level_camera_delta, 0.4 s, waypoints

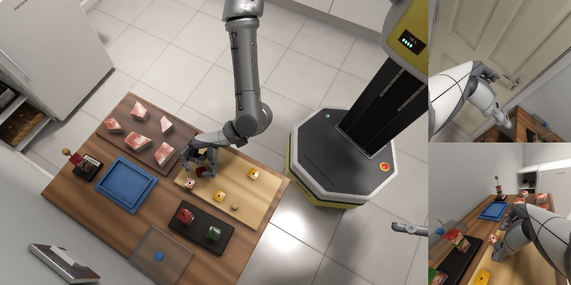R -88 770 255, -29 70 -66, -92 0 40, 19, tips 16 26 122, 17 76 124, 7 47 80, -11 44 71. L 338 594 20, -93 37 -7, -8 -2 100, 104, tips 9 10 133, 25 -112 135, 7 -113 135, -11 -113 131. Camera 834, -4 91 41, 100 5 0

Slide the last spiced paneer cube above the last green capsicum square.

R476536477500500500499t500501500i499500500m500500500r500500499 L500500500500500500500
